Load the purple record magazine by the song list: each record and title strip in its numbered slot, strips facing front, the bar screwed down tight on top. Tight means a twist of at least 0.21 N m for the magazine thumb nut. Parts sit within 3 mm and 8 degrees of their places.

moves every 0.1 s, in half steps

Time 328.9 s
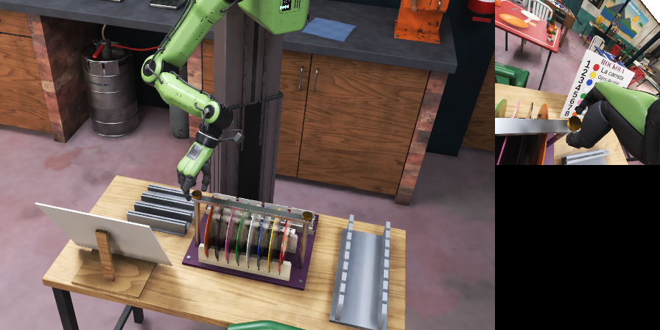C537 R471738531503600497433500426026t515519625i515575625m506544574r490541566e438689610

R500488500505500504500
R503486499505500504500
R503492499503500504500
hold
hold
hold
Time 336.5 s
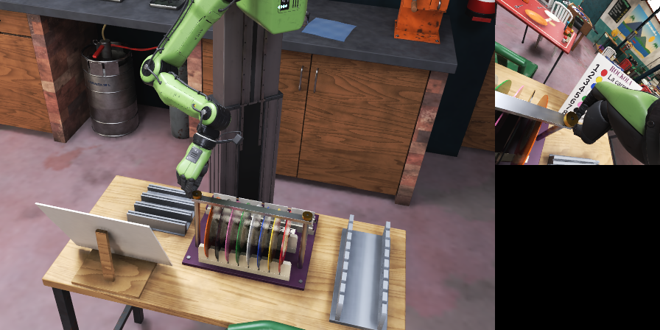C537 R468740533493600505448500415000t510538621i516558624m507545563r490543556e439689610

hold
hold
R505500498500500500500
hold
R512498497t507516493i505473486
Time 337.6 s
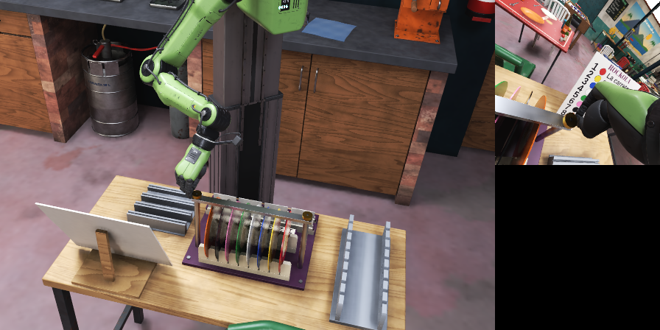C537 R467740532492600505446500416000t509553617i516554624m507545563r490543556e438688609

Rt504478504i501507501m500499504r500499505
Rt501466506i499522503m500499510r500498509
Rt502465506i496524503m500500508r500498508
Rt505471504i496521501m500500506r500499505
Rt503490502i498506500m500500503
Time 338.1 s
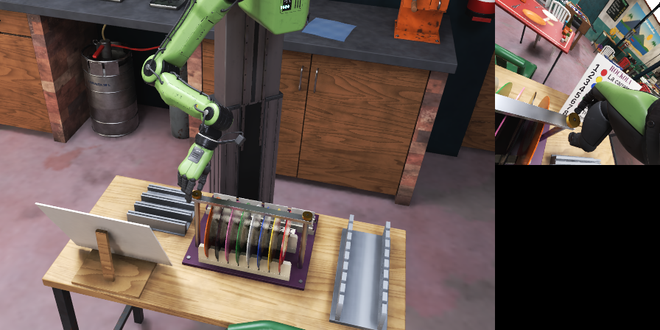C537 R470740532493600504447500415029t514517622i516577627m507544572r490540565e439689609

R495500502t501500501i499499499
R495500502500500500500t500505501i500496500
hold
R504498500i500498500
R511494496498500499500t501502501i500498499
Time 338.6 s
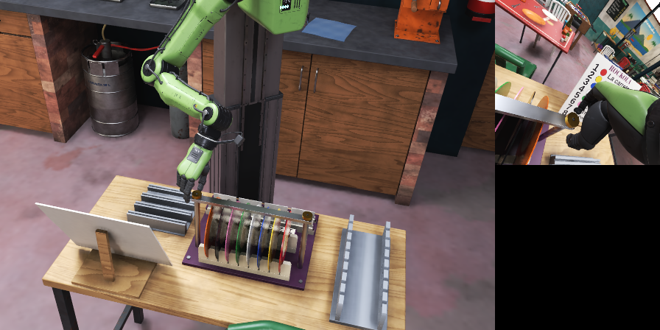C537 R469740532493600504447500415027t515517624i515576626m507544574r490540566e438689610

R513488491497500496500t500501501
R510484494498500499500
R504486497
R502492501501500503500
R502496501
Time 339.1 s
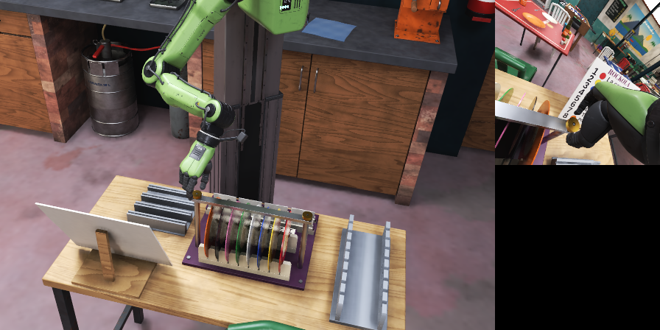C537 R471737531493600504447499415025t515519625i515574625m507544574r490540566e439689608

hold
hold
hold
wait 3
R500482500498500504500t500496500i499505500
R500462504499500506500t500489500i499511500
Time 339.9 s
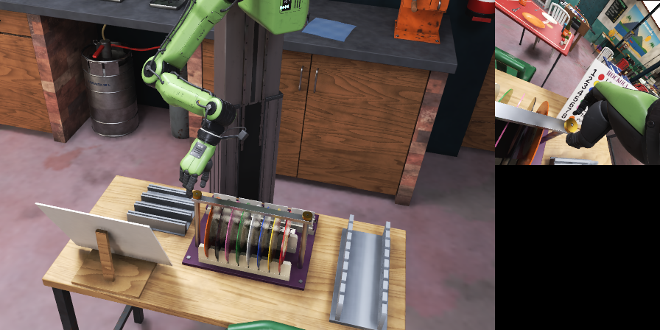C537 R471734531492600503447498415028t515517625i515577625m507544574r490540566e439689608

R504448520497500505500
R508442539498502504500i500507500
R511440552498502504500
R512442554
R509452546499500502500
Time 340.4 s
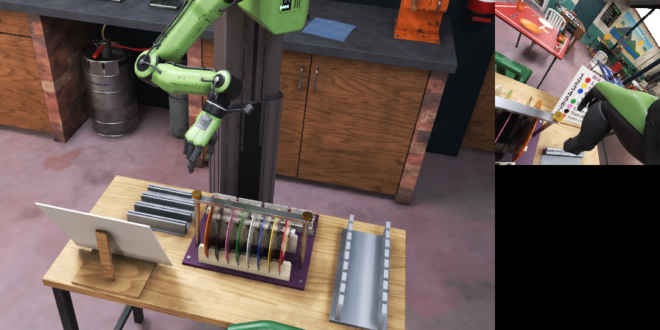C537 R473720541488599501446495416042t515508625i515586625m507544574r490540566e434685608

R506466534
R505482518
R504494506502500501500
R502500501
hold
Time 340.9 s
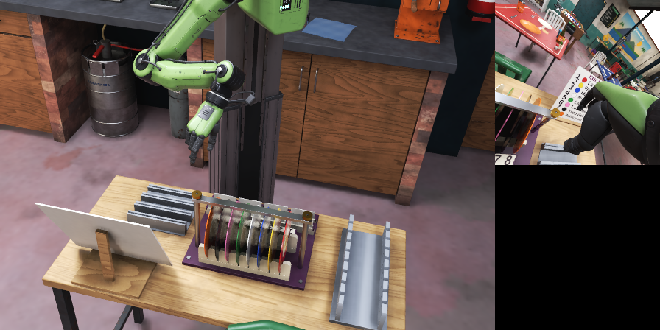C537 R474715546487599501446494416042t515507625i515586625m507544574r490540566e433684608

hold
hold
hold
R500500500
hold
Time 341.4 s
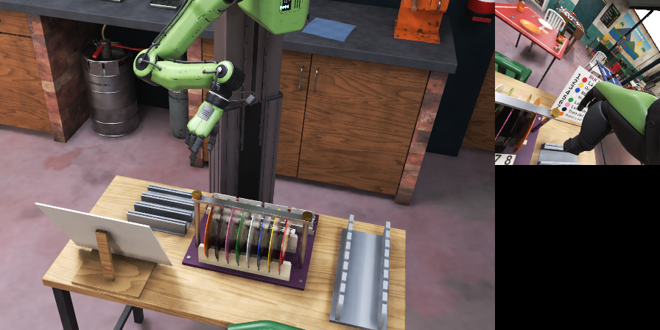C537 R474715546487599501446494416042t515507625i515586625m507544574r490540566e433684608

hold
hold
hold
hold
hold
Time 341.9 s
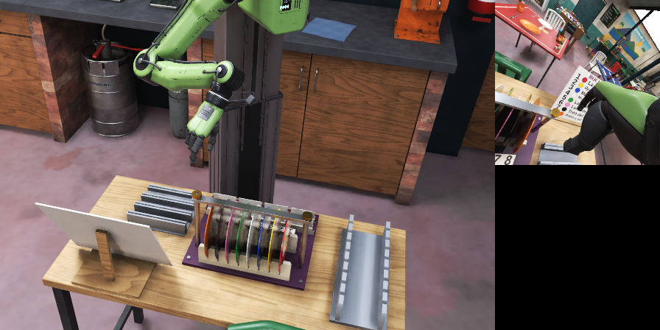C537 R474715546487599501446494416042t515507625i515586625m507544574r490540566e433684608

done
